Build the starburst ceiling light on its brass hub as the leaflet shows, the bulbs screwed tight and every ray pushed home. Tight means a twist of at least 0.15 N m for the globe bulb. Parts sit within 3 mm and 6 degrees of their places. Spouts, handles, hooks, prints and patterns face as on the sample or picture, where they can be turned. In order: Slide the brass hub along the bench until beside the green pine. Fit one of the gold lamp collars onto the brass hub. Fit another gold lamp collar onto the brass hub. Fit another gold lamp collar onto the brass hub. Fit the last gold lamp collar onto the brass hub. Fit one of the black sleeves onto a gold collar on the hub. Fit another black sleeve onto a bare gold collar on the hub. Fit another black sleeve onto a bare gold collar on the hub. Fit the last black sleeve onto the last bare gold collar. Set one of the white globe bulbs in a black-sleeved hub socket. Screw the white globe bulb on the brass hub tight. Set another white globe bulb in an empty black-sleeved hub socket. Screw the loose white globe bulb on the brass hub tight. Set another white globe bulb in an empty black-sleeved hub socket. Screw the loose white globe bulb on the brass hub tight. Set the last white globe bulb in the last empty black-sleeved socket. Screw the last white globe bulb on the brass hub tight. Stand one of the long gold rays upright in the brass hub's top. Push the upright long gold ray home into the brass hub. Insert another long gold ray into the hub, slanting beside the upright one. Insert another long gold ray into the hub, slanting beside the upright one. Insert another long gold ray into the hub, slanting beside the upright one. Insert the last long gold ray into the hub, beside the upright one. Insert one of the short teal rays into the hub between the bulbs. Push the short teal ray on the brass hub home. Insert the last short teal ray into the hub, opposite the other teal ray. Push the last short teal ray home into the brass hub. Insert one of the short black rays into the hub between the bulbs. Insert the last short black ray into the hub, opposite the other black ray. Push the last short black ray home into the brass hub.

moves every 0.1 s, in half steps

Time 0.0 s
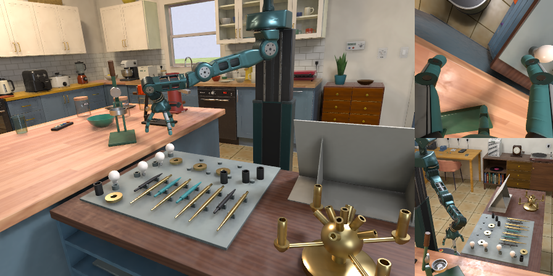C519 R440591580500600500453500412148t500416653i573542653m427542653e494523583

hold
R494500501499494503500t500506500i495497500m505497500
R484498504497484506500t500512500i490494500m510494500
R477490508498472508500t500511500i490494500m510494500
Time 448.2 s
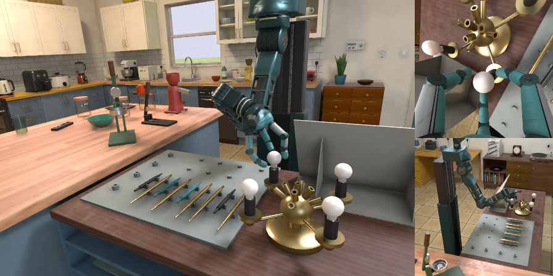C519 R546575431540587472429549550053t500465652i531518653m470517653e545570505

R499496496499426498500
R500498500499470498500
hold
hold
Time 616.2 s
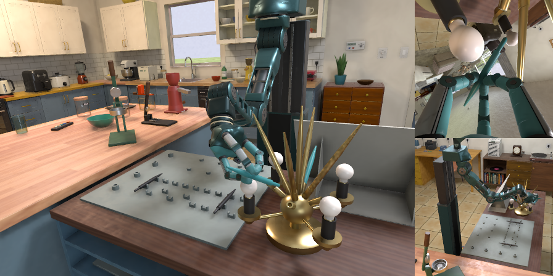C519 R524562381543535416559419496005t500481653i506503647m494503647e538553482

R516516434502458512500t500536476i474483475m526483476
R517514450501462510500i474483475m526483476
R518512465502464508500i474483475m526483476
R525512481502464508500i474483475m526483476
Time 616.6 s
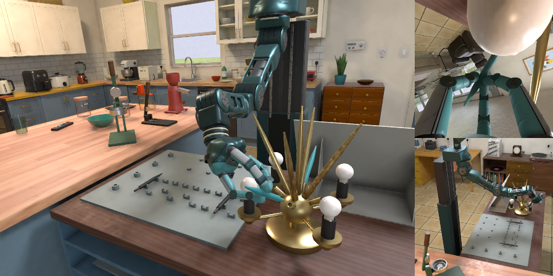C519 R528566370563540433563424514005t500481653i506503647m494503647e533534470

R530516496502466506500i474483475m526483476
R530524513501478504500i474483475m526483476
R525524524501490502500i474483475m526483476
R515520520i474483475m526483476
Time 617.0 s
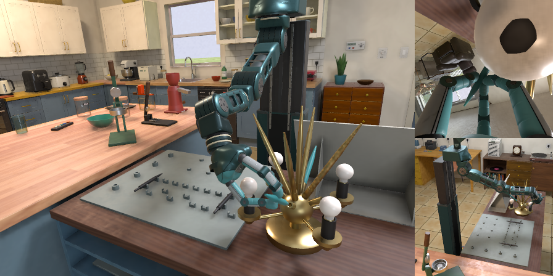C519 R534570372572542445562425524005t500481653i506503647m494503647e533529467

Ri474482475m526483476
R501500502500500500500i474482475m526483476
Ri474482475m526483476
Ri474482475m526483476
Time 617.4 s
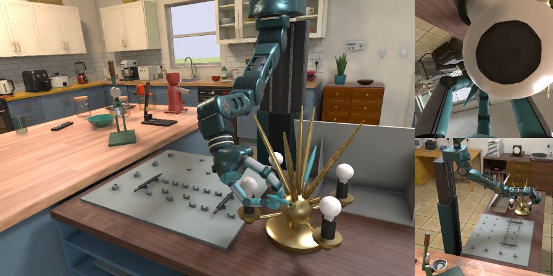C519 R535571373572542445562426524005t500481653i506503647m494503647e533531468

Ri474482475m526483476
R503502503i474482475m526483476
R504504505501502502500i474482475m526483476
R507506508501504504500i474482475m526483476
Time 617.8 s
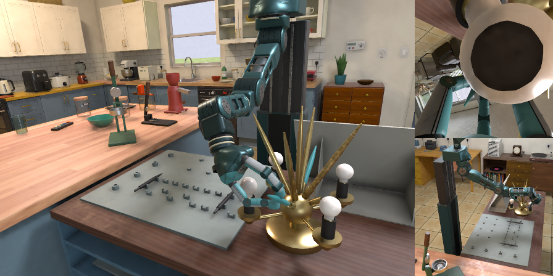C519 R535571373572543445563426524005t500481653i506503647m494503647e534533469

R507506508501504504500i474482475m526483476
R507508508i474482475m526483476
R504506507i474482475m525483476
R504506507i474482475m525483476
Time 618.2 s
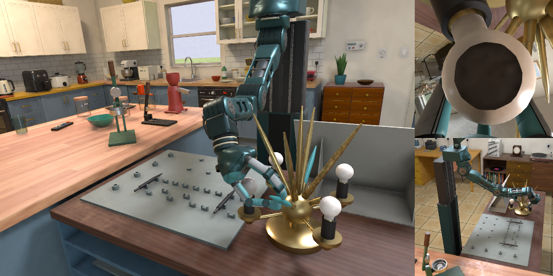C519 R537573375570544444564427522005t500481653i506503647m494503647e536538471

R504504505i474482475m525482476
R504504505i474482475m525482476
R504506507502498499500i474482475m525482476
Ri475482475m525482476
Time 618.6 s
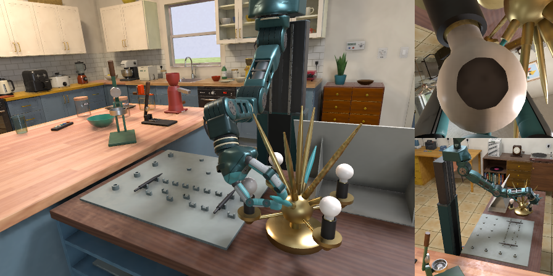C519 R537574376570544444564427523005t500481653i506503647m494503647e536540472

R503504503i475482475m525482476
Ri475482475m525482476
Ri475482475m525482476
Ri475482475m525482476
R506506506i475482475m525482476
R508510510i475482475m525482476
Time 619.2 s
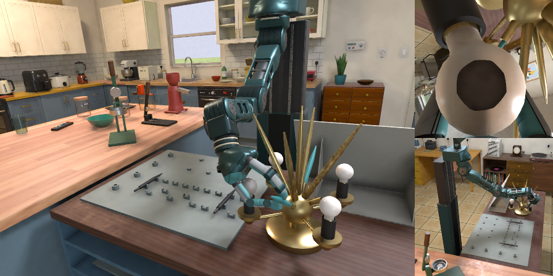C519 R537574376570544444564427523005t500481653i506503647m494503647e536540472

R511512513i475482475m525482476
R511512513i475482475m525482476
Ri475482475m525482476
R506510506502500499500t500536475i475482475m525482476
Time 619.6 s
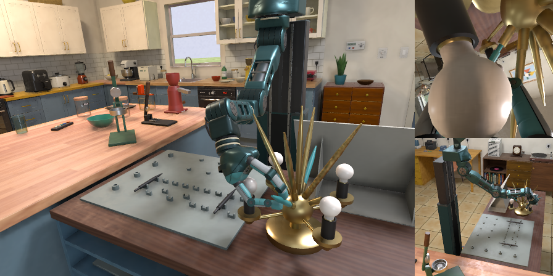C519 R538575377570544444564427523005t500481653i506503647m494503647e537542473

Ri475482475m525482476
Ri475482475m525482476
Rt500529483i480486482m520486483
R503504501t500510495i493495495m507495495
R500500500500500500500t500499500i501500500m500500501
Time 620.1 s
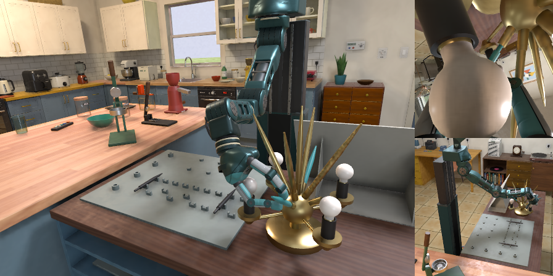C519 R538575377570545445565427522007t500480653i506504647m493504648e537542473

R499500498t500499500m499500500
R497500499t500499500i501501500m499501500
Rt500499499i502501500m499501499
R496502501t500499499i502501500m498501499
